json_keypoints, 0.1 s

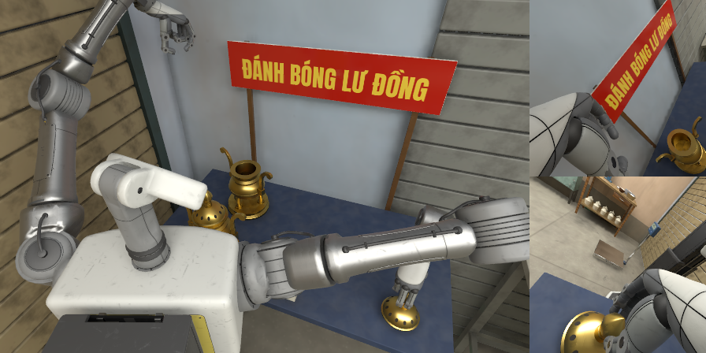R 199 -599 97, 0 0 -100, -80 60 0, 28, tips 15 28 134, 26 73 135, 7 72 135, -11 45 61. L 688 58 646, 0 0 -100, -62 79 0, 15, tips 16 -28 122, 18 -73 123, 7 -47 80, -11 -43 71. Base. Camera -305 -232 944, 78 4 -62, 2 -100 -3
{"right": {"points": [199.7, -598.7, 216.9, 218.5, -613.2, 96.9, 179.9, -584.5, 97.0], "thumb": [14.9, 28.2, 134.0], "index": [25.8, 72.9, 135.0], "middle": [7.3, 72.2, 135.1], "ring": [-10.8, 45.0, 61.4]}, "left": {"points": [688.7, 57.8, 765.7, 677.5, 72.1, 645.8, 699.3, 44.4, 645.6], "thumb": [16.0, -28.5, 122.3], "index": [17.6, -72.6, 123.3], "middle": [6.9, -47.2, 80.0], "ring": [-10.6, -43.3, 71.4]}, "base": [0.0, 0.0, 0.000]}

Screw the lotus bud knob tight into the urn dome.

{"right": {"points": [198.6, -600.0, 215.8, 206.1, -615.5, 95.9, 191.5, -585.3, 95.7], "thumb": [16.7, 44.9, 129.4], "index": [24.4, 66.7, 133.5], "middle": [6.9, 64.9, 132.7], "ring": [-10.8, 47.0, 60.4]}, "left": {"points": [688.2, 57.1, 765.9, 677.1, 71.3, 646.0, 698.7, 43.9, 645.8], "thumb": [16.3, -28.7, 122.1], "index": [17.4, -72.4, 123.3], "middle": [6.9, -47.3, 80.2], "ring": [-10.7, -43.3, 71.5]}, "base": [-0.1, -0.1, 0.000]}
